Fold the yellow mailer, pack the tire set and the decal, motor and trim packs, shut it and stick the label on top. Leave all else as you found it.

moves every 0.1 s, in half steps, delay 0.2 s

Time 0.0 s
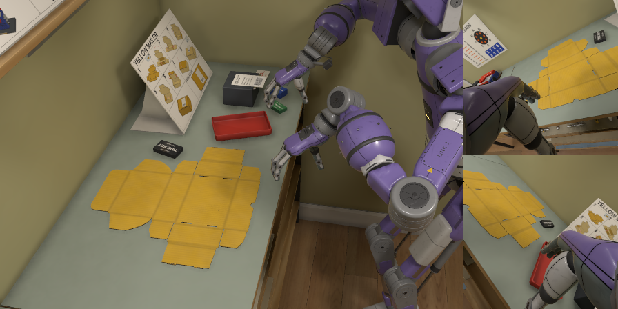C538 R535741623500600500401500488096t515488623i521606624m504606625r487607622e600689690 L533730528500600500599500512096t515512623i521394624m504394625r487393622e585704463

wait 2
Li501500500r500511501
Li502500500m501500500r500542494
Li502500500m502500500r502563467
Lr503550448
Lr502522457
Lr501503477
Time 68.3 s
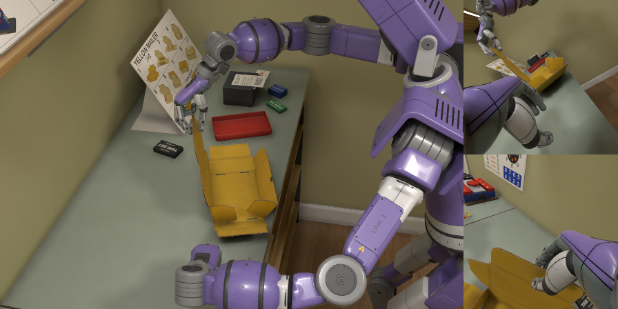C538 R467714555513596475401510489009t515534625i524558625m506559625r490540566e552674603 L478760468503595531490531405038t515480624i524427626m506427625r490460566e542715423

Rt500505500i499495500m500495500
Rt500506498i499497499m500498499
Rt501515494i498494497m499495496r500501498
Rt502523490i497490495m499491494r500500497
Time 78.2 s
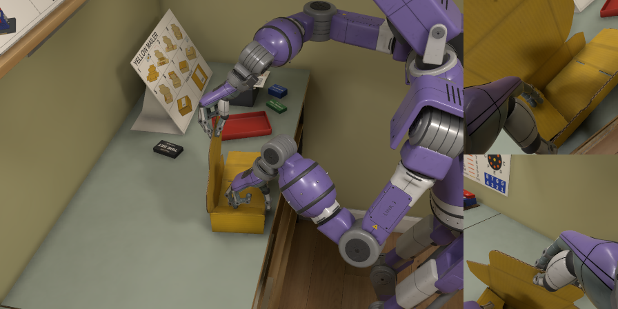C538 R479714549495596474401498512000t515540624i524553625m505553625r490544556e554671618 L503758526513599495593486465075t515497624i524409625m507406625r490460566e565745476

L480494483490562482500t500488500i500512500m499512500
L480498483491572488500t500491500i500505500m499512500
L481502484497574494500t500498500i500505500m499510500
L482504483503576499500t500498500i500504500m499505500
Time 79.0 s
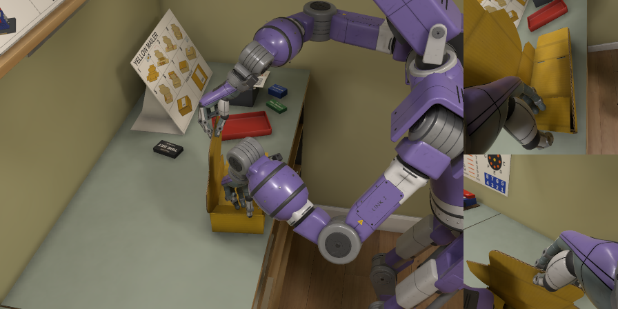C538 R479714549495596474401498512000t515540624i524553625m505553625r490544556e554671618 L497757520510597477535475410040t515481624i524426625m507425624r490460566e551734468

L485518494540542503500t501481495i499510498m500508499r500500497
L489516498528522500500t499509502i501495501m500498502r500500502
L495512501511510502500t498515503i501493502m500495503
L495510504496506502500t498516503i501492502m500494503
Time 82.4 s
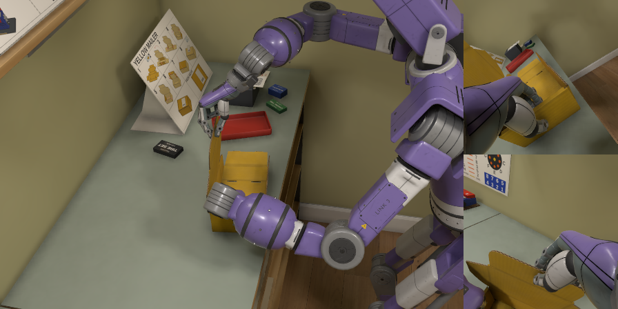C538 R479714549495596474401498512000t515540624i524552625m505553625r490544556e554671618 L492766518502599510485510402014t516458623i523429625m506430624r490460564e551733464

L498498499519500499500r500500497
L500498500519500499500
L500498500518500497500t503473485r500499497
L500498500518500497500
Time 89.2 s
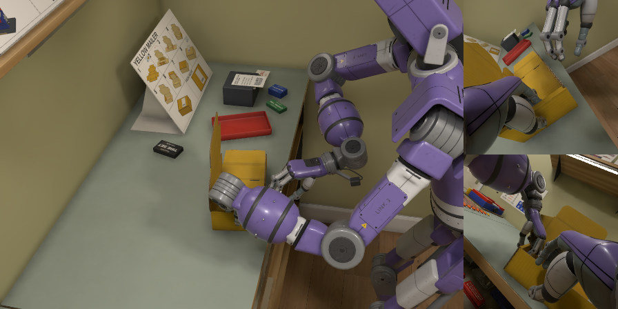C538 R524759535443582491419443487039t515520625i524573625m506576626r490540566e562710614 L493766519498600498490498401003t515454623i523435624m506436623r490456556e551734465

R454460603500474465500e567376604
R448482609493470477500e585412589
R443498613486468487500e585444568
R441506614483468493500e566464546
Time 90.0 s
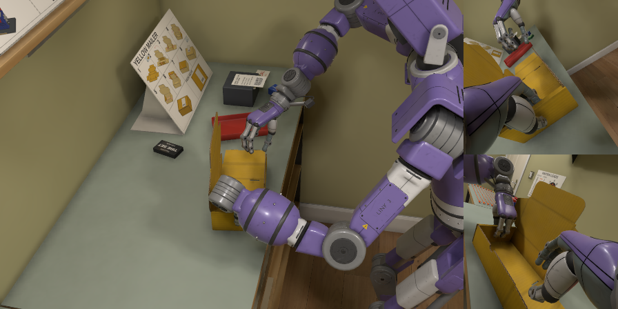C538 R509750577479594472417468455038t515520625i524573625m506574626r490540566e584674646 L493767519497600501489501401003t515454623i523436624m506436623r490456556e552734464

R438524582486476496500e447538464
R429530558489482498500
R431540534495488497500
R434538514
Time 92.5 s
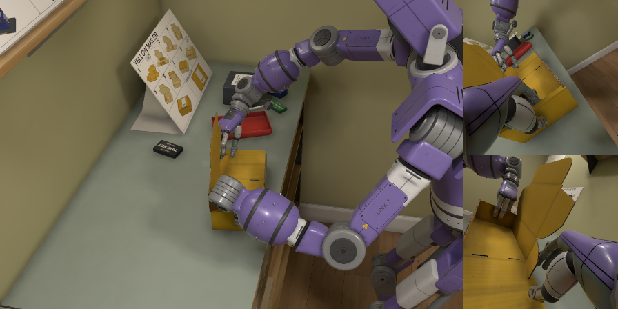C538 R487767593483590460446458427038t515520625i524573625m506574626r490540566e564695627 L493767519497600501489501401003t515454623i523436624m506436623r490456556e552734464

R524498440539472528500
R515500430541480521500
R502500425538488518500i500501501
R488500430534496513500
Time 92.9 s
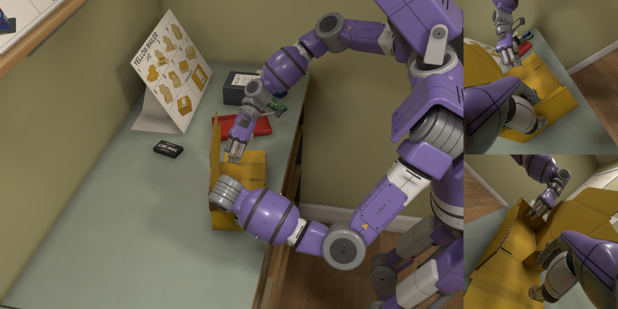C538 R493767583467592479474470408038t515520625i524573625m506573626r490540566e569689634 L493767519497600501489501401003t515454623i523436624m506436623r490456556e552734464

R470500445528500512500m500501499
R459498460524502510500
R468500479513500505500
R488502497502500501500i500500499
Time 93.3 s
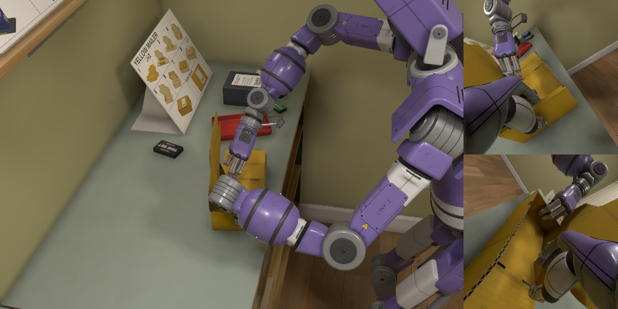C538 R489766571458591500479490403038t515520625i524574626m506573625r490540566e561679627 L493767519497600501489501401003t515454623i523435624m506436623r490456556e552734464

R521506531483500493500
R542504559470500485500
R530502583459504479500m500500501e560546560
R511494588460506477500e542534536
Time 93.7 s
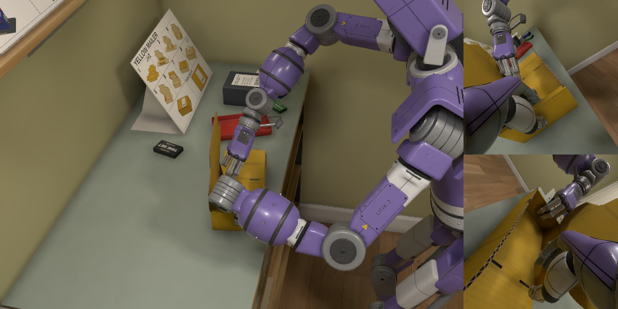C538 R490766573459591497478487403038t515520625i524573625m506574625r490540566e560678626 L493767519497600501489501401003t515454623i523435624m506436623r490456556e552734464

R530470564489502475500e523470528
R562448532521494475500e516404523
R582438511535490479500e519378516
R593446508534490481500e528388512
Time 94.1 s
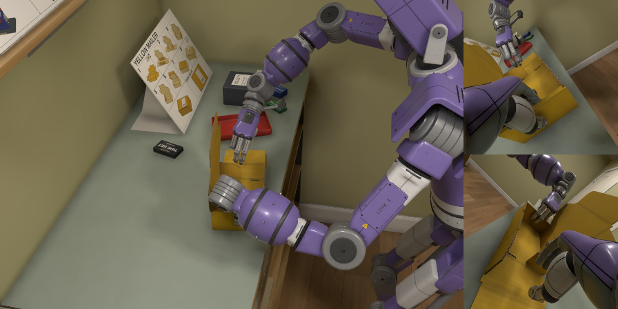C538 R498762587474595483474476407038t515520625i524573625m506574626r490540566e569681636 L493767519497600501489501401003t515454623i523436624m506436623r490456556e552734464

R603470502522494485500e543422521
R601492497510498492500e554462531
R568500495e538484522
Re514498508 Le505506507
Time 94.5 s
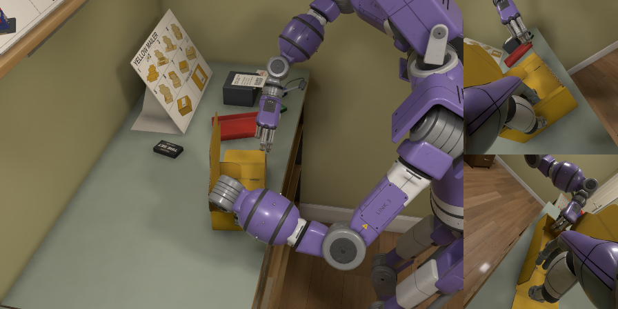C538 R520753588485599501477497403038t515520625i524573625m506574626r490540566e576660640 L493767519497600501489501401003t515454623i523435624m506436623r490456556e552734464

hold
hold
hold
hold
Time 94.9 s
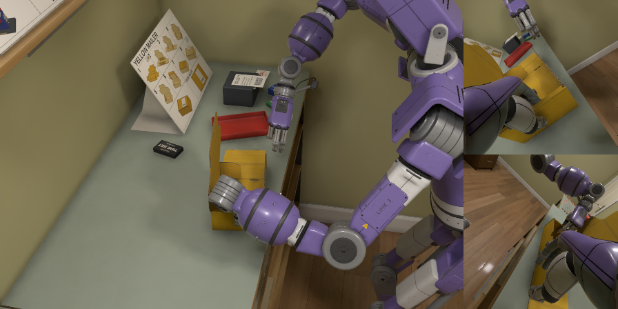C538 R526753588486599501477498403038t515520625i524573625m506574626r490540566e581659643 L493767519497600501489501401003t515454623i523435624m506436623r490456556e552734465

R487538502e490536501
R477570503e486574504
R464564507495500497500
R451536508489500496500
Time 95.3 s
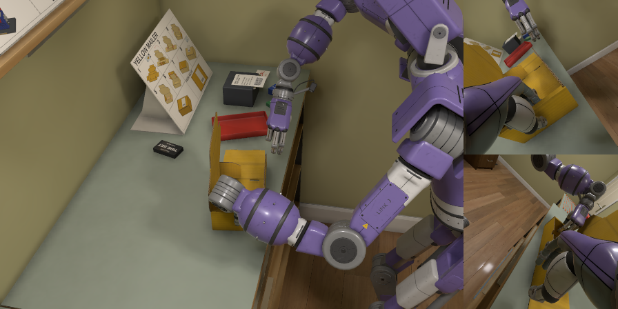C538 R524758588486599501478498403038t515520625i524573625m506574626r490540566e580661643 L493767519497600501489501401003t515454623i523435624m506436623r490456556e552734465

R445518503481498493500
R446512497475498492500
R447508488477500491500
R449506477484500491500m499501500
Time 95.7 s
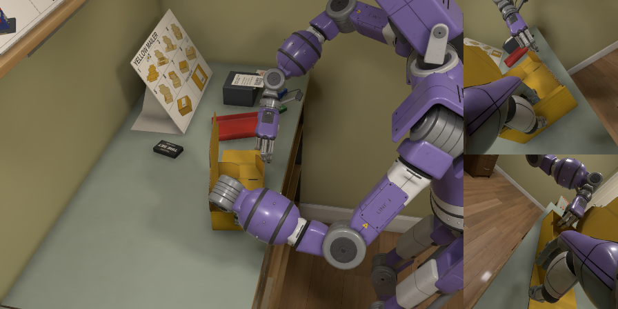C538 R517764588490599493478491403038t515520625i524573625m507573626r490540566e577676642 L493767519497600501489501401003t515454623i523435624m506436623r490456556e552734465

R448502463493500492500m499502500
R454502452501500491500
R473500440511500493500
R494496434521500496500
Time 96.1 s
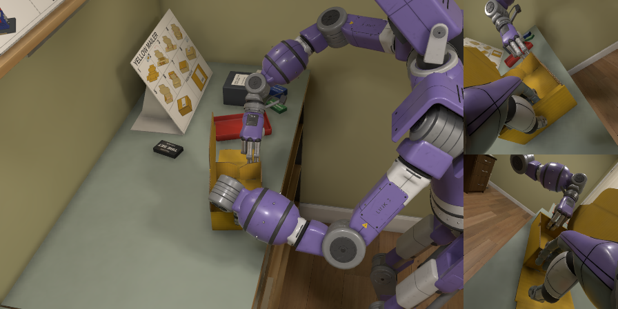C538 R506765583496598481478481404037t515520625i523572625m506573625r490540566e570685636 L493767519498600501489501401003t515453623i523435624m506436623r490456556e552734465

R517494438527500497500
R530494453526500499500i501502501
R521498475
R505500496
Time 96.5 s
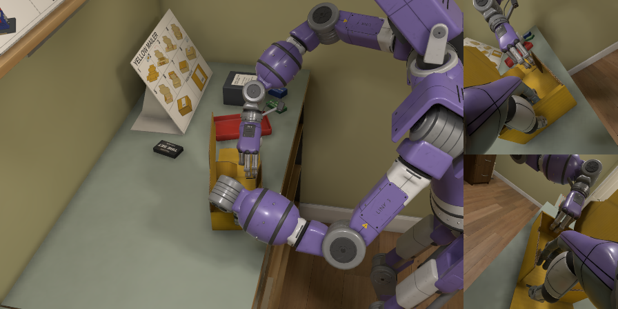C538 R506764571500600495477496403038t515520625i523573625m506574625r490540566e561678628 L493767519498600502489501401003t515453623i523434624m506436623r490456556e552734465

R480508526487498499500
R463512555474498501500i501503500
R481512579472500504500i500502500m500499500
R509508579478502506500i500501500
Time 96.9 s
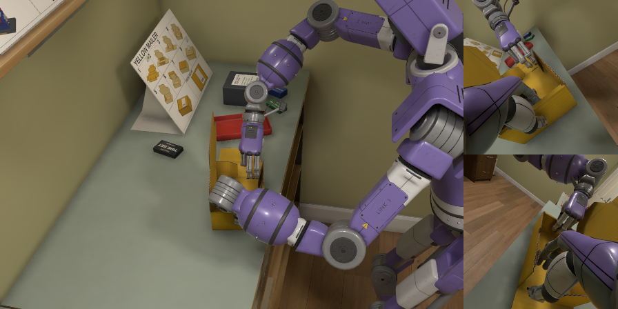C538 R506764572499600494478494403039t515520625i524574626m506574625r490540566e561675627 L493767519498600502489502401003t515453623i523435624m506436623r490456556e552734465

R515506550488502505500i500499500
hold
hold
R496502500
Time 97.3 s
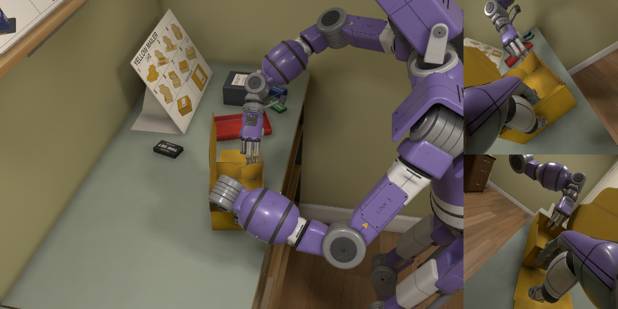C538 R506765584496598481478480405039t515520625i524575626m506573625r490540566e570686636 L493767519498600501489501401003t515453623i523435624m506436623r490456556e552734465

hold
hold
R499502497 L503532495
R500502496 L504532493 B502498501
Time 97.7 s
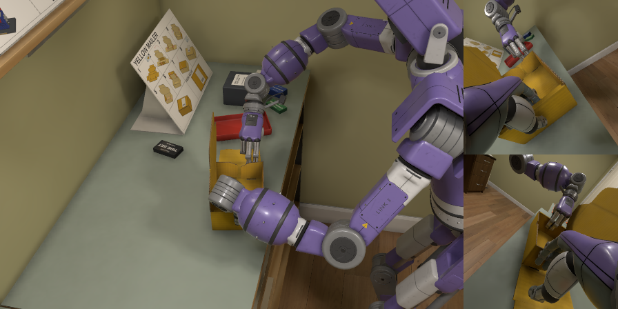C538 R506765584496598481478480405038t515520625i524574626m506573625r490540566e570686636 L493767519498600502489501401003t515453623i523435624m506436623r490456556e552734465

R501502494 L506532490 B503497501
R501504494 L506532490496500495500 B503496501
R502504492 L507532488 B504495501
R504502489 L509532484 B505494502
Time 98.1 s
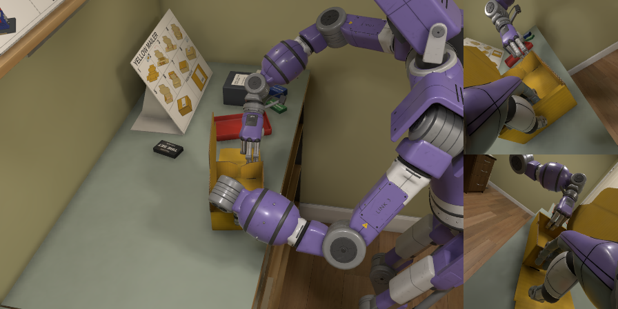C538 R506765584496598481478480404038t515520625i524574626m506573625r490540566e570685637 L493767519498600502489501401003t515453623i523434624m506435623r490456556e552734465

R504502489 L509532484 B505493502
R505502487498502499500 L510532483496500495500 B506492502
R509500484 L511532481 B507491502
R510502483 L511532481497502494500 B508491503
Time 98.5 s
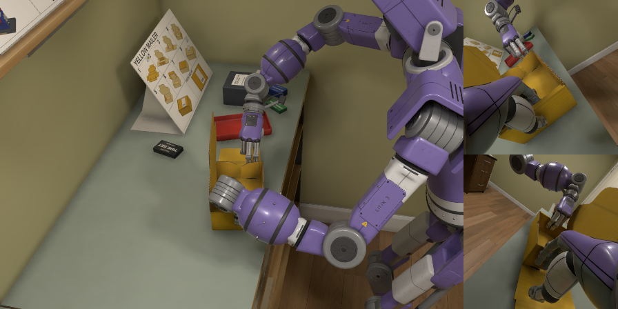C538 R506765584496598481478480404038t515520625i524574626m506573625r490540566e568685639 L493767519498600501489501401003t515453623i523434624m506435623r490456556e552734466

R510502483 L512532479 B508490503
R509502480501502498500 L513532478 B508490503
R511502481 L513532478496500495500 B509489503
R513502478 L514532476 B509488503
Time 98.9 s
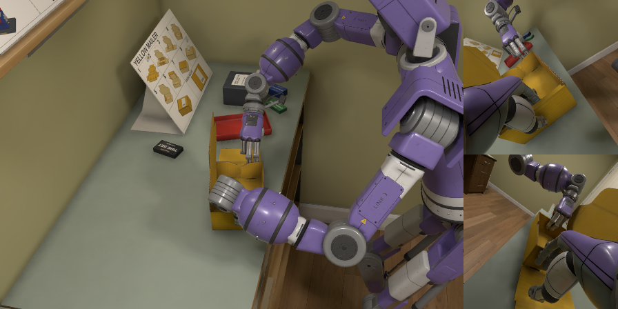C538 R507765584496598480478480405038t515520625i524574626m506573625r490540566e566684644 L493767519498600501489501401003t515453623i523434624m506435623r490456556e552734467

R513502478 L515532474 B510487504
R513502478500502500500 L517532475498502496500 B510487504
R514502476 L516532472 B511487504
R514502476500502500500 L516532472 B511487503
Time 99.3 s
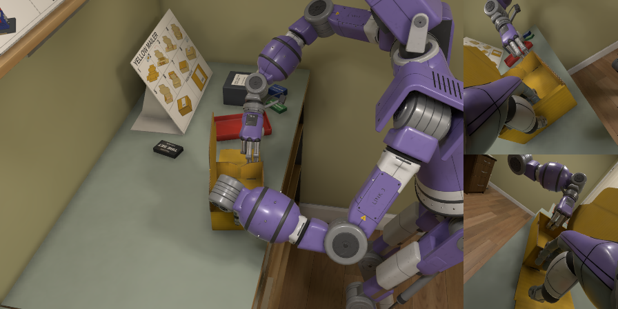C538 R507765584496598481478480404038t515520625i524574626m506573625r490540566e562683650 L493767519498600501489501401003t515453623i523434624m506436623r490456556e553735468

R514502476 L517532475497500494500 B511487504
R515502474 L515532474 B511486504
R515502474498502499500 L515532474496502495500 B511486504
R515502474 L516532472 B511486504
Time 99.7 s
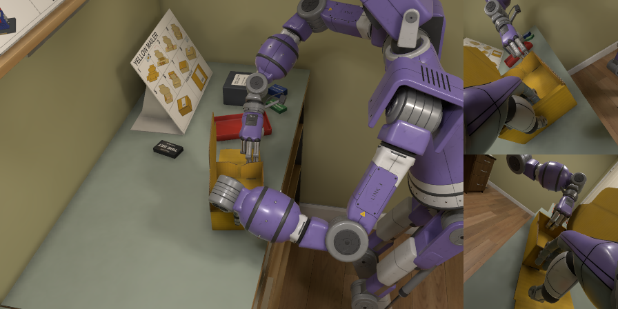C538 R507765584496598481478480404038t515520625i524574626m506573625r490540566e557681655 L493767519498600502489501401003t515453623i523434624m506436623r490456556e553735470

R515502474500502500500 L515532474 B510487504
R514502476 L515532474499500495500 B510487504
R514502476 L515532474 B511487503
R513502478501502498500 L517532475497502494500 B511487503
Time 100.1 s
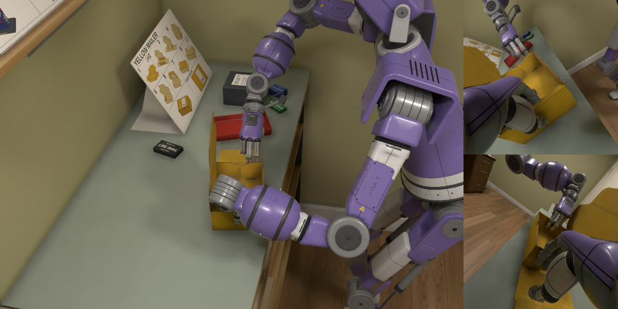C538 R507765584496598480478480405038t515520625i524574626m506573625r490540566e552680660 L493767519497600501489501401003t515453623i523434624m506436623r490456556e554734472

R511502477 L516532477 B510488504
R511502477 L513532478 B509488504
R513500478500502500500 L513532478 B509489503
R511500481 L512532479498500496500 B508489503
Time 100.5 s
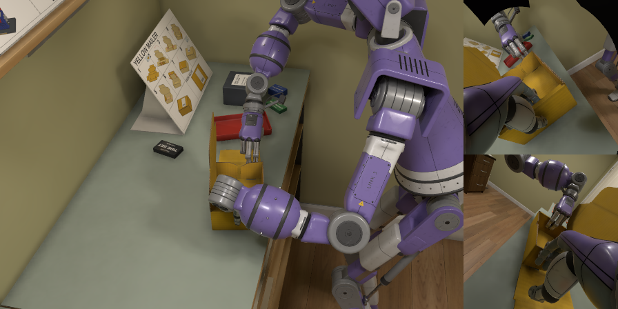C538 R506765584496598481478480405038t515520625i524574626m506573625r490540566e545678664 L493767519498600501489501401003t515453623i523434624m506436623r490456556e555733474

R508502482 L511532481 B508490503
R508502482 L510532483499500495500 B507491502
R509502484 L512532484497500494500 B507492502
R508502486 L511532485 B506493502
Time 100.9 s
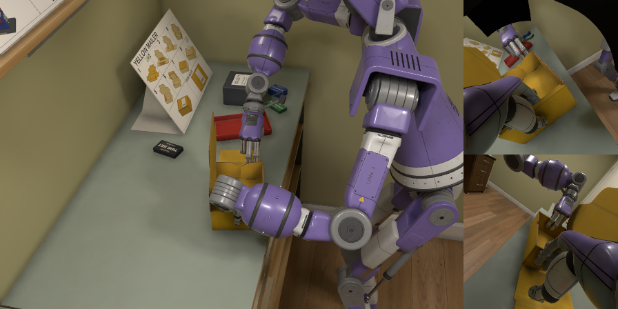C538 R507765584496598481478480405038t515520625i524574626m506573625r490540566e540676667 L493767519497600501489501401003t515453623i523434624m506436623r490456556e556733476

R505502487500502500500 L507532488499500495500 B505493502
R504502489 L507532488 B505494502
R503502490 L506532490 B504495502
R500502493 L506532494 B503496501
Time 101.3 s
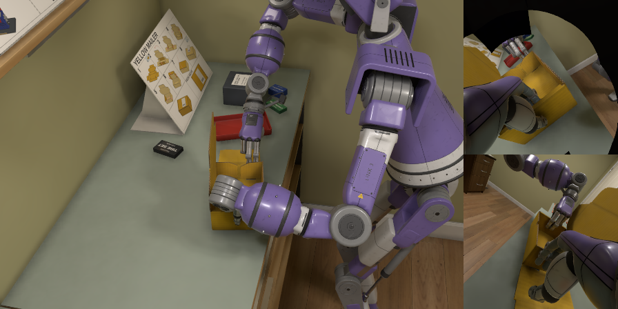C538 R507765585496598481477480405038t515520625i524574626m506573625r490540566e536675668 L493767519498600501489501401003t515453623i523434624m506436623r490456556e556732478

R500502493 L504532493 B502497500
R500500496
hold
hold
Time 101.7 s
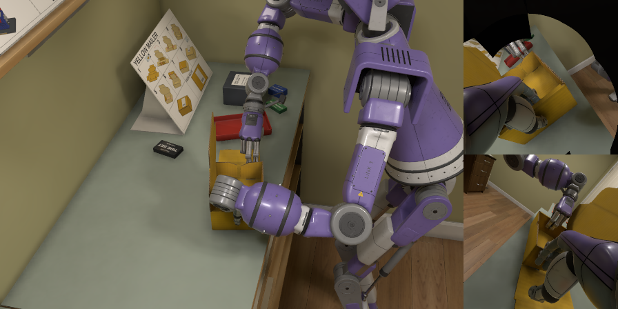C538 R507765585496598481478480405038t515520625i524574626m506573625r490540566e533675669 L493767519498600501489501401003t515453623i523434624m506436623r490456556e556732478

R497502498
hold
hold
R494474534497500501500 L498504496505500499500
R490450568493500500500 L497504494512500500500
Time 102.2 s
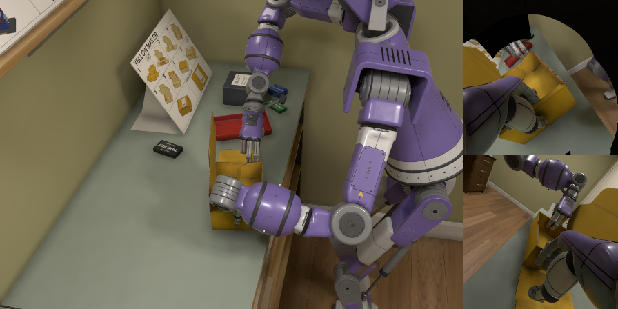C538 R507765585496598481478480405038t515520625i524574626m506573625r490540566e533675669 L493767519498600501489501401003t515453623i523434624m506436623r490456556e556732478

R479456592482498503500 L497508494513500501500
R470486598474496505500 L500510493513498498500
R468524595474498505500 L500510493513498498500
R473544577479500504500 L500512493513500498500
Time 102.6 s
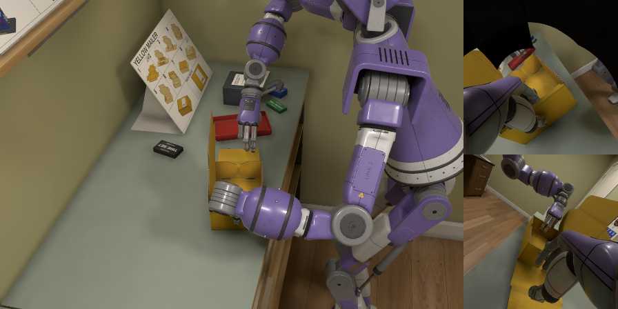C538 R504757596494596474478474406038t515520625i524574626m506573625r490540566e545676681 L492766519497600508488508401003t516452623i523433625m506434624r490457556e557732478

R485538545487500502500 L500512493513500498500
L500514493513500498500
hold
Lt504472484i498516495m499515494
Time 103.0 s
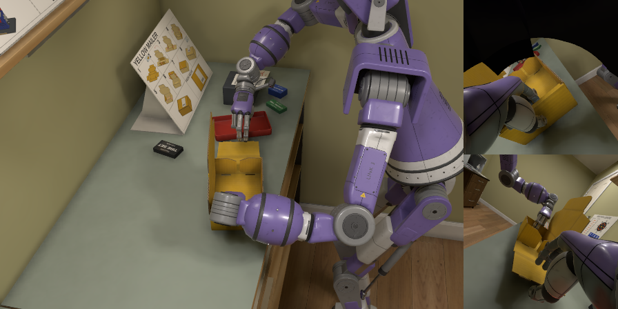C538 R500763611492591460481460411038t515520625i524574626m506573625r490540566e557691687 L492767518497598517489517402003t516452622i523433625m506434624r490457556e558733479

hold
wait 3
R501500498
hold
R501502498
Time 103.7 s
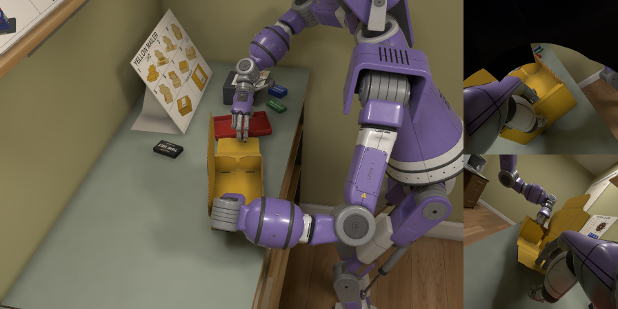C538 R499763611492591460481459411038t515520625i524574626m506573625r490540566e557692687 L492767517497598521489521403003t516452622i523433625m505434624r490457556e558733479

hold
hold
R498522492497500501500
R497540485495500501500
R498536476495500501500
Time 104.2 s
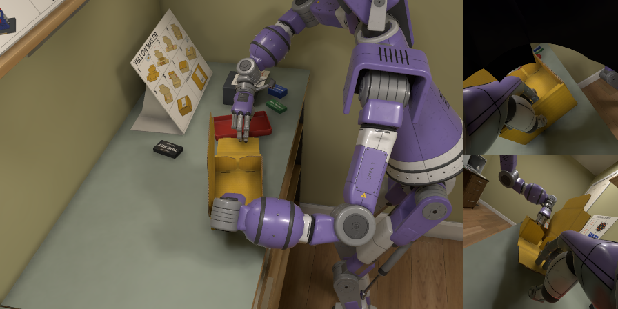C538 R500763611491591460481459411038t515520625i524574626m506573625r490540566e557692687 L492767517497598521489521403003t516452622i523433625m505434624r490457556e558733479

R499520467m501501500
R497508461 Lt503473484m500516493
R496498463500500500500
R499472467497500501500
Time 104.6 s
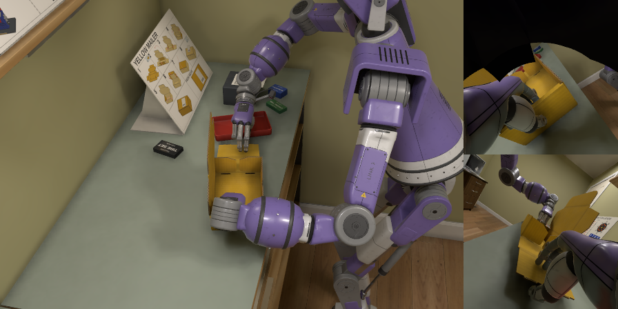C538 R500769605491590457481456412038t515520625i524574626m506573625r490540566e555698684 L492767518497598521488521403003t516452622i523433625m505434624r490456557e558733479

R499448467496500500500
R499436462498500499500t501505499i500498499
R497436454503500499500t502513498i499494499m499496499r500500499
R498442448508500498500t503519496i499490498m499492497r500500497 L500514504495500497500
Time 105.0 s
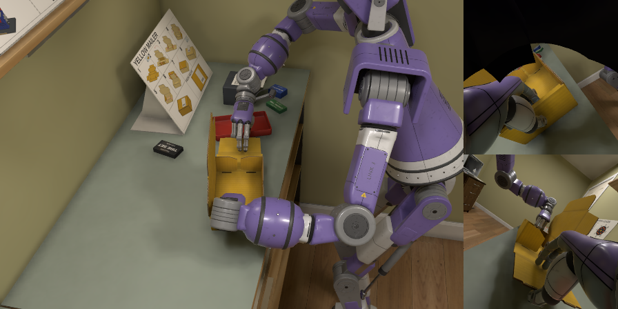C538 R499764600490589456481455413045t513514625i524574626m507574625r490540566e553696684 L492767517497598521489520403003t516452623i523433625m506434624r490457556e558733479

R499446442514500496500t502519496i499491498m499491497 L500516507489500498500
R497452438515500497500t500494502i500506501m500504501r500500501 L501518510485498498500
R495460437516500496500t500487503 L501520510485498498500t504471483i499515495m500514495
R496472435516500496500t500486502 L501522510483500497500
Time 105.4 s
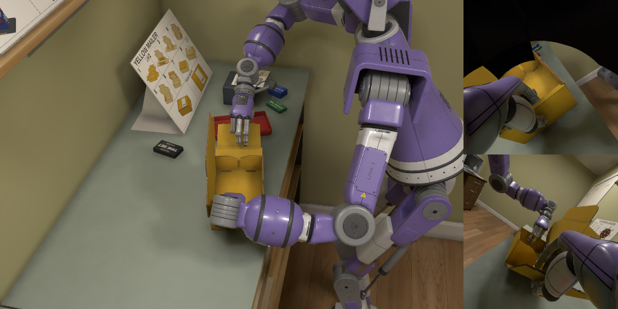C538 R499750588492592462480461410018t515532622i523564623m506566623r490540564e546683681 L492767517497599517489516402003t515453623i523434625m506435624r490457555e558732479

R495478432518500497500t501493501 L501526510483500497500
R495484432518500497500 L501528510483500497500
R494486439515500497500t501502500 L501530510485500498500
R494492459510500499500t501505500 L502530508488500497500
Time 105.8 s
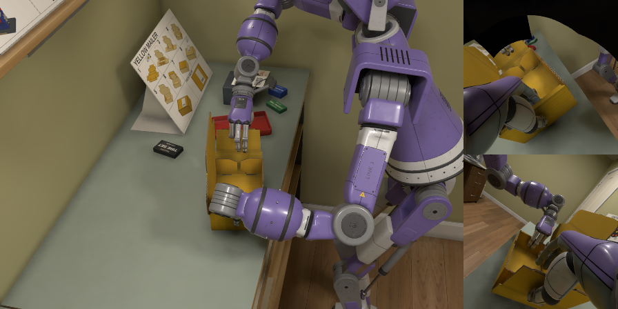C538 R499745574495596474480473406045t515513625i523573626m506573625r490540566e533666667 L492767518496600507489506401003t516453623i523434624m507435624r490457555e557732478

R496496491t501506500
R502490540503498499500t500506500
R506480580505496499500t500506499
R508480602505494499500t500505499
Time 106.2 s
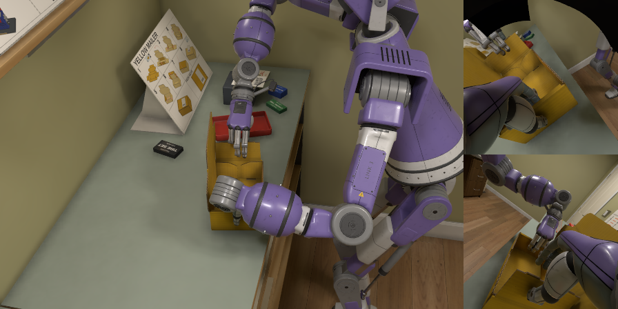C538 R498743569496598480479479404042t515516625i523573626m506573625r490540566e527657655 L492767519496600501489501401003t516453623i524435624m507435624r490457555e557731478

R508488609
R504504616t500501500
R502522615498498499500t500499500
R500548599493498500500
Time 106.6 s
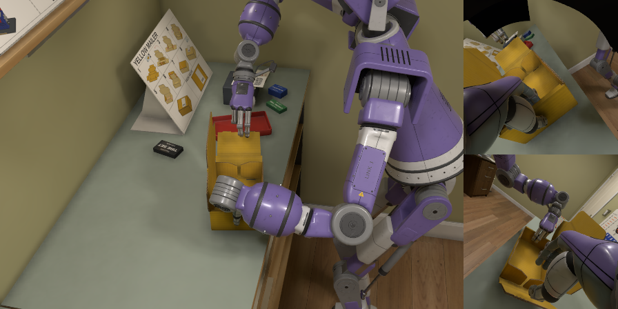C538 R501739591496598482482482403037t516522624i523573626m506573625r490540566e537654670 L492767519496600501489501401003t516453623i524435624m507435624r490457555e557731478

R500570583487498502500
R500586572485500503500
R500584560483500502500
R498552536
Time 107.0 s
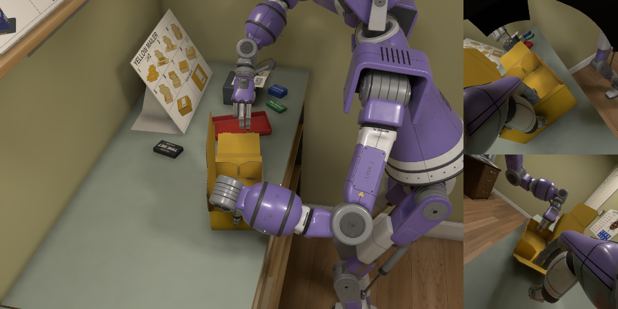C538 R502748609496597477483477404038t515521624i523573626m506573625r490540566e550667684 L492767519496600501489501401003t516453623i524434624m507435624r490457555e557732478

R497520512
hold
hold
hold
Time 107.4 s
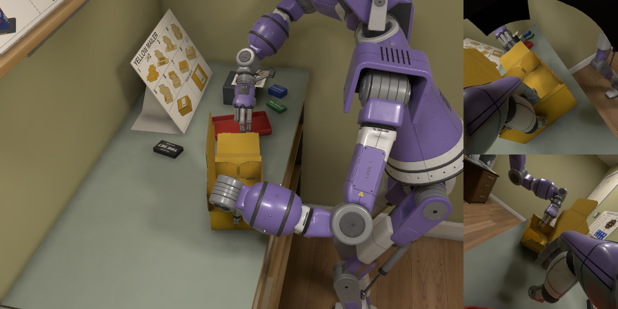C538 R502759617495595469484469406038t515521624i523573626m506573625r490540566e555680688 L492767519496600501489501401003t516453623i524434624m507435624r490457555e557732478

hold
R495500497
hold
hold
hold
